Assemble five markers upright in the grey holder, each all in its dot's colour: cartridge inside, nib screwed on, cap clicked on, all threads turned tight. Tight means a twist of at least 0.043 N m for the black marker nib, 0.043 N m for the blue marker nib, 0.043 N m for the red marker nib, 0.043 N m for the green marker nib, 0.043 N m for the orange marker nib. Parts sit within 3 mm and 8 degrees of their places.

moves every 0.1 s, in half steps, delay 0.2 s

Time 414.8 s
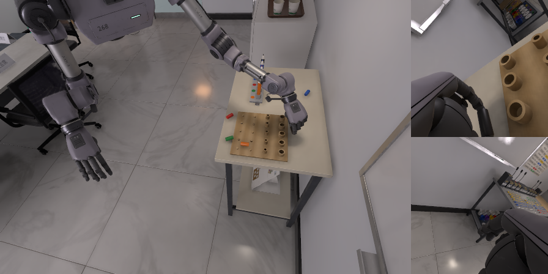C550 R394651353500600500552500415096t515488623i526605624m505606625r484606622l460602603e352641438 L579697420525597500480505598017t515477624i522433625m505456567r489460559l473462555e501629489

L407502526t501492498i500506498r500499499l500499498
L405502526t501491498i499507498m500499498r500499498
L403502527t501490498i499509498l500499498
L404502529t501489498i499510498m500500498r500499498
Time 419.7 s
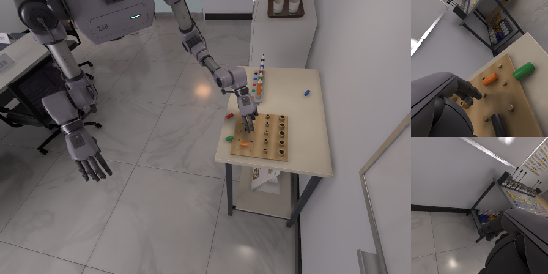C550 R394651354500600500552500415096t515488623i526605624m505606625r484606622l460602603e352641438 L530697434523597497499503600085t515500624i525401626m505400625r489460566l473462559e472635521

L506486500507588506500t500488500i499511500m500511500
L504486500507588506500t500488500i499510500m500511500
L506484500507588506500t500488500i499511500m500512500
L507486502507588506500t500490500i499511500m500512500
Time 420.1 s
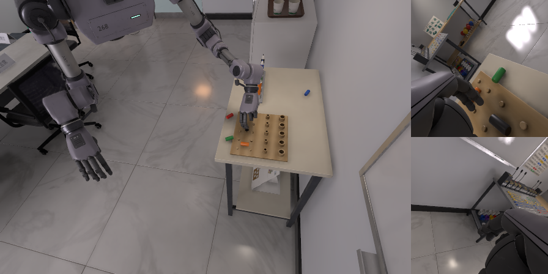C550 R394651354500600500552500415096t515488623i526605624m505606625r484606622l460602603e352641438 L531694434517598490556499583057t515487624i524415626m505414625r489460566l473462559e491630519

L506488500507586506500t500492500i499511500m500512500
L504490500507582506500t500498500i500505500m500505500
L504492499507576506500t500498500i500505500m500505500
L502506499506556504500i500502500m500501500
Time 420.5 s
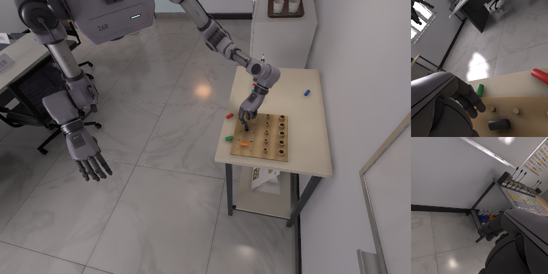C550 R394651354500600500552500415096t515488623i526605624m505606625r484606622l460602603e352641438 L532692434506599486594499535034t515477625i523428626m505428625r489460566l473462559e499629502

L502522499505532502500t500501500i500501500
L498522501504516500500t500499500i500502500m500502500
L498510501t500496499i500503499
Lt500499500i500501500m500501500
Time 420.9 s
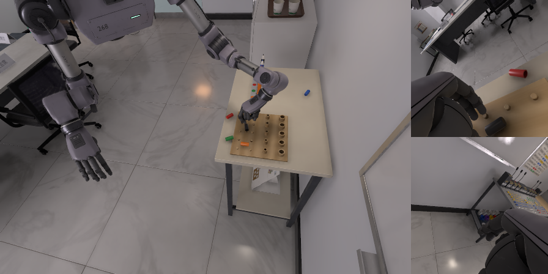C550 R394651353500600500552500415096t515488623i526605624m505606625r484606622l460602603e352641438 L532695434501599488600500507033t515477625i523429626m505429625r489460566l473462559e499630490

hold
Lt500501500i500500501m500501500
L494508500494504500500m500501500
L484518502483510500500i500501500
L482530503483510500500
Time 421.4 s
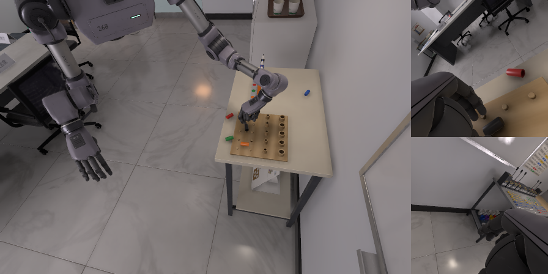C550 R394651354500600500552500415096t515488623i526605624m505606625r484606622l460602603e352641438 L532695434501599489600500507030t515475624i522430626m505430625r489460566l473462559e499630489

L487538501489506500500
L496538495
L500532494
L501520497
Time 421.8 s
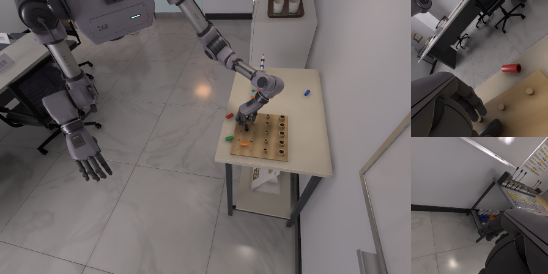C550 R394651354500600500552500415096t515488623i526605624m505606625r484606622l460602603e352641438 L529700434500598479600500501029t515475624i522432626m505431625r489460566l473462559e497631491

L500510500
hold
hold
Lt500499500i500503500m500502500
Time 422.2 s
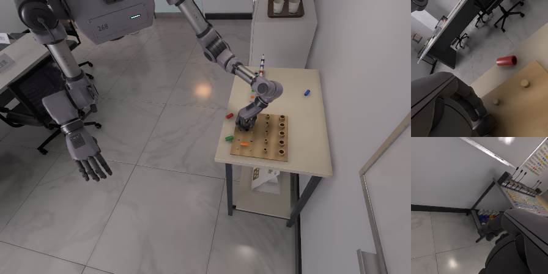C550 R394651354500600500552500415096t515488623i526605624m505606625r484606622l460602603e352641438 L529705433500598479600500501029t515475624i522431625m505431625r489460566l473462559e496632488

Lt500496500i499506500m500505500
hold
Lt500496500i499507499m500505500
Lt500497500i499507499m500505500
Lt500497500i499507499m500505500
Lt500497500m500505500
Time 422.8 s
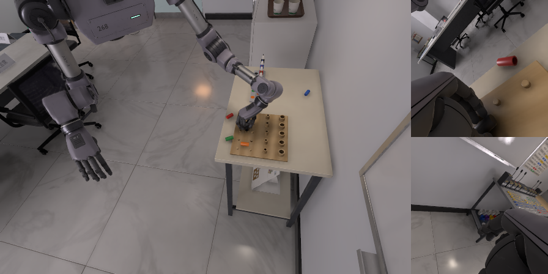C550 R394651354500600500552500415096t515488623i526605624m505606625r484606622l460602603e352641438 L529705433500598479600501501020t515471624i522437625m505437625r489460566l473462559e496632488

Lt500501500i500503500m500501500
Lt500495499m500502499
Lt501490497i500504499m500504498r500500497l500500498
Lt501485496i500506498m500506497
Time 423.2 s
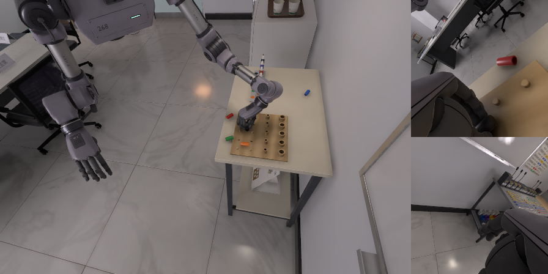C550 R394651354500600500552500415096t515488623i526605624m505606625r484606622l460602603e352641438 L529705433500598479600500501016t515471624i522440626m505440626r489460566l473462559e496632488

Lr500500497l500500497
L500496500t501486496i499508497m500507497r500500497
L501478502l500500498
L502456510501502497500t501488497r500500497l500500498
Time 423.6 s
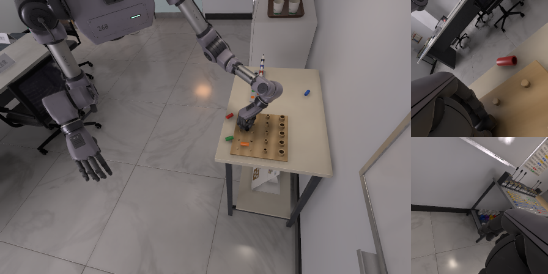C550 R394651354500600500552500415096t515488623i526605624m505606625r484606622l460602603e352641438 L529705433500598479600500501013t515469624i522440626m505441625r489460563l473462557e496632488

L508438531505506490500t501491498i500505499m500504499r500499497l500500498
L512434558510512481500t501489497i500505498m500505498l500499498
L513440589516518470500t501487496i500506498r500499497l500499498
L512448609520522464500t502486496i499507498m500506498l500499498
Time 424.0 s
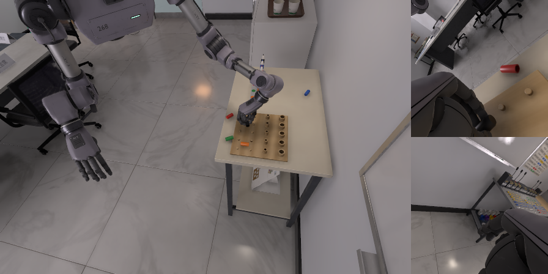C550 R394651353500600500552500415096t515488623i526605624m505606625r484606622l460602603e352641438 L530695437505598481600495498013t515469624i522441625m505441625r488459559l473462554e497631500

L512452618523524461500r500499498l500499498
L513454622527526459500m500506497
L517458620528526461500i499508497r500499499l500499499
L519460619530526462500l500499499
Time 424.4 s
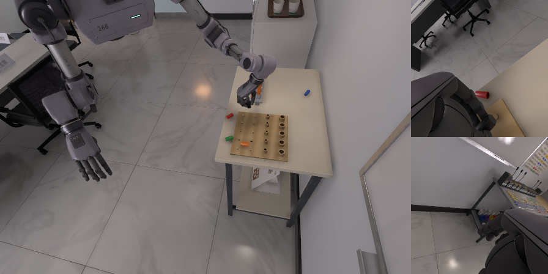C550 R394651354500600500552500415096t515488623i526605624m505606625r484606622l460602603e352641438 L533685457525596491595474482013t515469624i522440626m505441625r488458557l473461552e497627517

L524464622534528461500
L528466622538532459500
L530466621542534460500
L531466619545534461500
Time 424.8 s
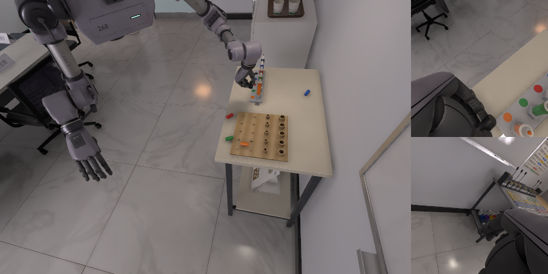C550 R394651354500600500552500415096t515488623i526605624m505606625r484606622l460602603e352641438 L538676483551586503579455457013t515469624i522441625m505442625r488458556l472460551e496616538

L531468623547534460500
L531468623551532461500
L532468625555530459500
L530472621554528462500
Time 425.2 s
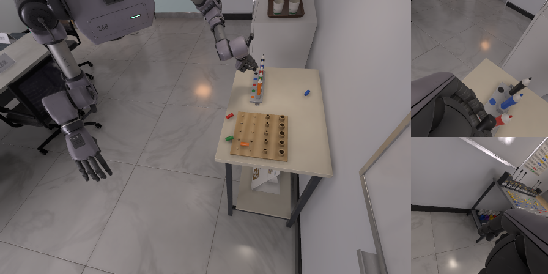C550 R394651353500600500552500415096t515488623i526605624m505606625r484606622l460602603e352641438 L547667511577563511546456423013t515469624i522441625m505442625r488457556l472460551e489604555

L530474621554530462500
L530478615551530465500
L524492596543526472500
L518508568533520481500
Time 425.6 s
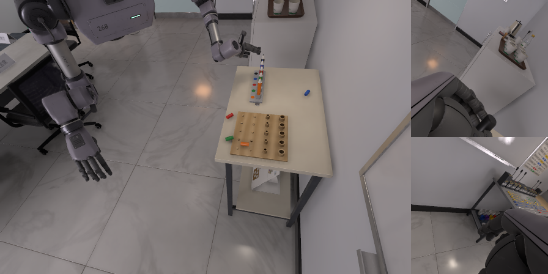C550 R394651354500600500552500415096t515488623i526605624m505606625r484606622l460602603e352641438 L554660536593534511518481403013t515469624i522441625m505442625r488457556l472460551e483596563

L508526538517512489500
L502534516507504495500
L500524504t500487496i500507498m500505498
Lt500490497i500505498m500503499
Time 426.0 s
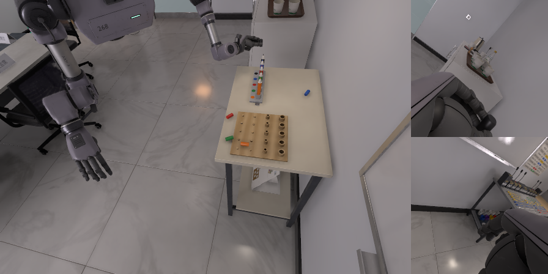C550 R394651354500600500552500415096t515488623i526605624m505606625r484606622l460602603e352641438 L558662548598521503504499400013t515469624i522441625m505442625r488457556l472460551e477600563

hold
hold
L507506491501500504500
L515514479501500508500
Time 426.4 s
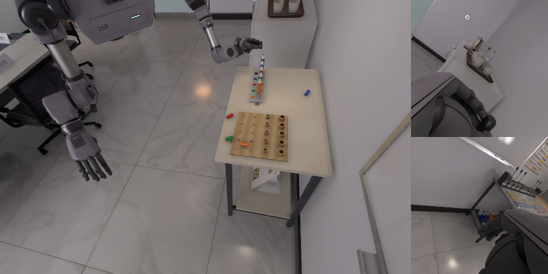C550 R394651354500600500552500415096t515488623i526605624m505606625r484606622l460602603e352641438 L558664548598521504504500400013t515469624i522441625m505441625r488457556l472460551e476601562

L521518472500500511500
L518518476499500509500
L511516485500500506500
L502514495
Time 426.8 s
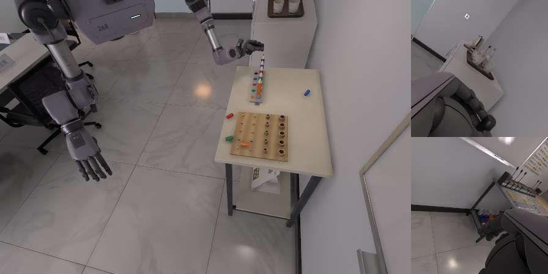C550 R394651353500600500552500415096t515488623i526605624m505606625r484606622l460602603e352641438 L561667544596526504504500400013t515469624i522440625m505441625r488457556l472460551e477605559

L500514500
L501516502
L500526500
L499536498
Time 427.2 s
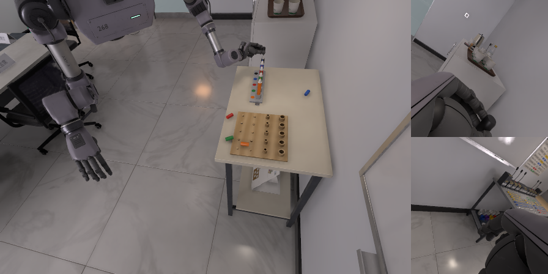C550 R394651354500600500552500415096t515488623i526605624m505606625r484606622l460602603e352641438 L562670543596528504504501400013t515469624i522440625m505441625r488457556l472460551e476608557

L497532499
L500518500
hold
hold
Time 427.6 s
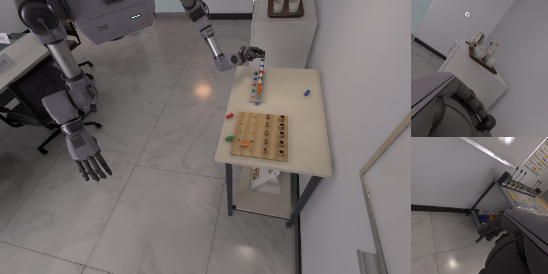C550 R394651353500600500552500415096t515488623i526605624m505606625r484606622l460602603e352641438 L562676543596528504504501400013t515469624i522440625m505441625r488457556l472460551e474613554

hold
Lt501493498i500504499m500503499
L500500500500498500500t500498500i500501500m500501500
L500500500500496500500t500501500i500499500m500499500
L499500498500496500500
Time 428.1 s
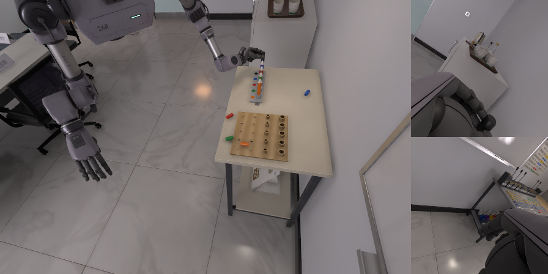C550 R394651354500600500552500415096t515488623i526605624m505606625r484606622l460602603e352641438 L562676543596528504504501400014t515469624i522440625m505441625r488457556l472460551e474613553

L500500500500496500500i500499500m500499500
L500498500t500501500i500499500m500499500
L500478500t500503500i500497500m500497500
L499456498t500507500i501493500m500492500r500501503l500501502
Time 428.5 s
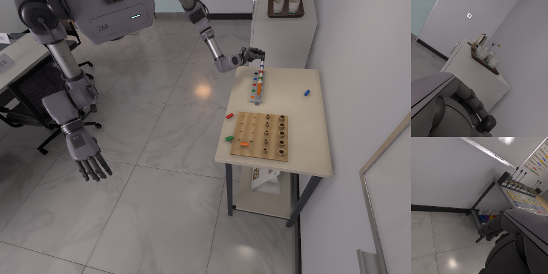C550 R394651354500600500552500415096t515488623i526605624m505606625r484606622l460602603e352641438 L562676543596528507507501400017t515471624i522439625m505439626r488457556l472460551e474614553

L496444491495496498500t500505500r500502506l500501504
L491446476486492497500t500502500r500502508l500501505
L476466443468482495500i500498500l500501505
L462488414450472494500r500500504l500501504
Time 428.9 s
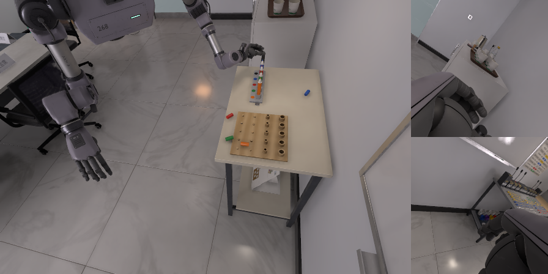C550 R394651354500600500552500415096t515488623i526605624m505606625r484606622l460602603e352641438 L561668542596528508509498400029t515476624i522432625m505432626r488459560l472461553e478606558

L451512390437464492500r500500503l500501504
L448522377430458491500
L448526372428456492500
L452526371429454493500
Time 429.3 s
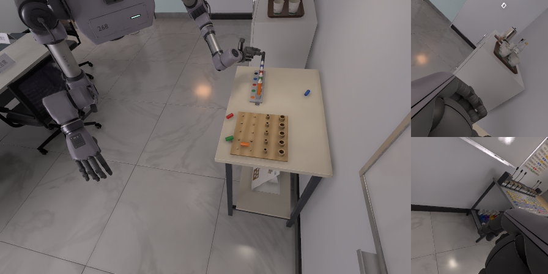C550 R394651354500600500552500415096t515488623i526605624m505606625r484606622l460602603e352641438 L554665527595528516525467409029t515476624i522431625m505431626r489460565l473462558e475613553

L453526368428452496500
L455526369430450497500
L461526372432450501500
L464526370433448505500
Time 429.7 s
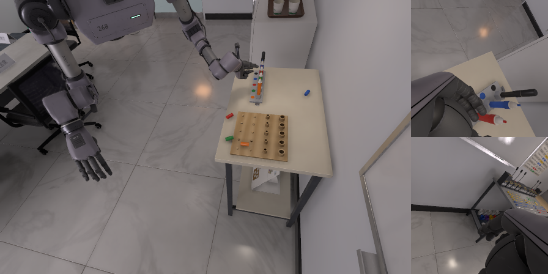C550 R394651353500600500552500415096t515488623i526605624m505606625r484606622l460602603e352641438 L542672497587538532549424457029t515476624i522431625m505431626r489460566l473462560e467633528

L468524369433448509500
L473524371435448510500
L476524372437448516500
L479524369437448520500
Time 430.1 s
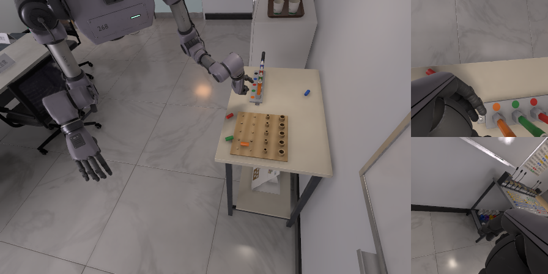C550 R394651353500600500552500415096t515488623i526605624m505606625r484606622l460602603e352641438 L534677470571558539557420516029t515475624i522431625m505431626r489460566l473462560e467639511

L483524374439450524500
L485524373438450528500
L489526373440454534500
L492526376445458534500
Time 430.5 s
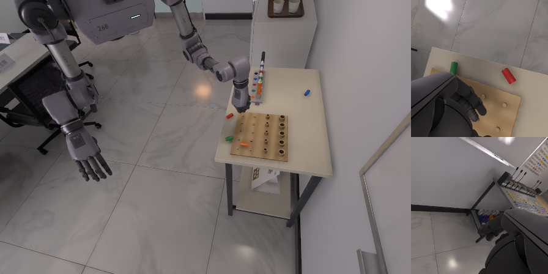C550 R394651353500600500552500415096t515488623i526605624m505606625r484606622l460602603e352641438 L529682445550580533552442562029t515475624i522431625m505431626r489460566l473462560e470639503

L494526391451464534500
L494530408457470534500
L497536443472482522500
L501538474485490510500
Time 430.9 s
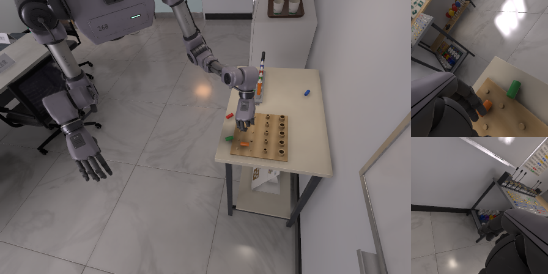C550 R394651353500600500552500415096t515488623i526605624m505606625r484606622l460602603e352641438 L525688418521597509537484592029t515475624i522431625m505431626r489460566l473462560e476639497

L500528494
hold
L503502501500500500500
hold
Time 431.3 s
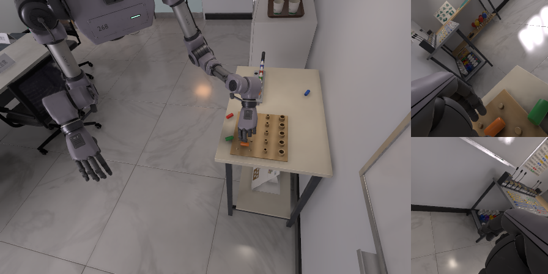C550 R394651354500600500552500415096t515488623i526605624m505606625r484606622l460602603e352641438 L524695410510599497529500596029t515475624i522431625m505431626r489460566l473462560e477639494

L500502500
L497512493500494500500
L495524483501490502500
L496534484501492502500
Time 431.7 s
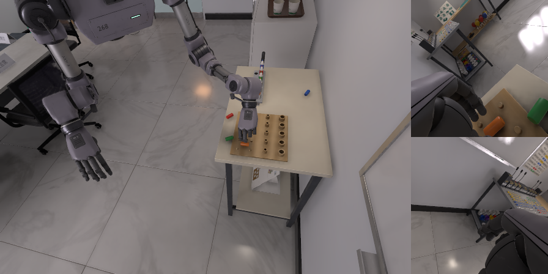C550 R394651354500600500552500415096t515488623i526605624m505606625r484606622l460602603e352641438 L524695410510599497529500596029t515475624i522431625m505431626r489460566l473462560e477639494

L501538491500494500500
L502538499
L500530500
L500518500
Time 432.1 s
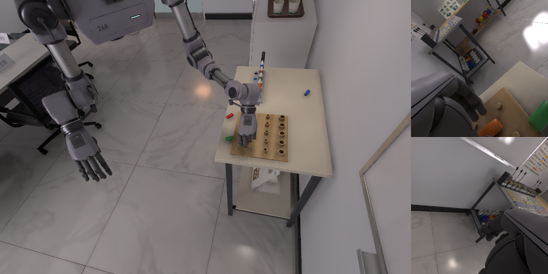C550 R394651353500600500552500415096t515488623i526605624m505606625r484606622l460602603e352641438 L524702407509600498523500597029t515475624i522431625m505431626r489460566l473462560e475639489

hold
hold
hold
Lt500496500i500503500m500504500
Lt500495500i500504500m500506500
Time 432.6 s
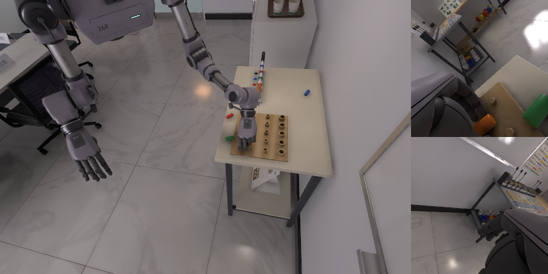C550 R394651354500600500552500415096t515488623i526605624m505606625r484606622l460602603e352641438 L524705407509600498523500597029t515475624i522431625m505431626r489460566l473462560e475639489

Lt500495500i500505500
Lt500495500i500505500m500506500
Lt500496500i500505500m500506500
Lt500496500i500505500m500506500
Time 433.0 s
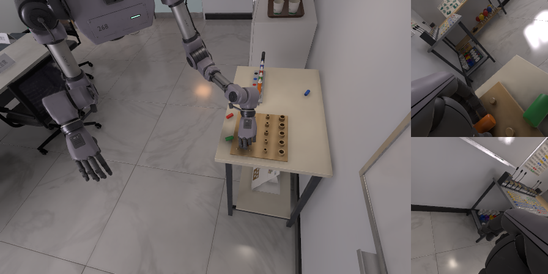C550 R394651353500600500552500415096t515488623i526605624m505606625r484606622l460602603e352641438 L524705407509600498523500597019t515470624i522436625m505437626r489460566l473462560e475639489

Lt500501500i500505500m500501499
Lt501496499i500501499m500503498
Lt501490497i500503498m500505497r500500498l500500498
Lt502484495i500504498m500507497r500500497
